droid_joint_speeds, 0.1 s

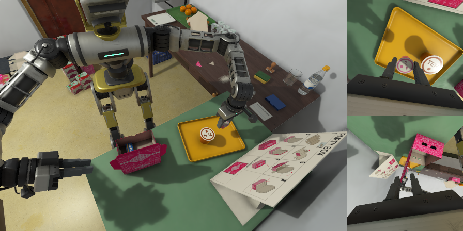R joints 65 48 -47 83 122 -79 89, 506 -159 1046, 3 87 -50, -86 -24 -46, 27. L joints 94 68 -93 93 91 -91 35, 449 390 935, 1 0 -100, 18 -98 0, 43. Torso joints 377. Base. Camera 735 -5 1570, -51 25 -82, 34 94 7

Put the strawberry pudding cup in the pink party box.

[0.00, 0.01, 0.00, 0.01, 0.00, 0.00, 0.00, 0.76, 0.05, -0.09, 0.09, 0.31, 0.07, -0.14, 0.33, 0.62, 0.000, 0.000, 0.000, 0.00]
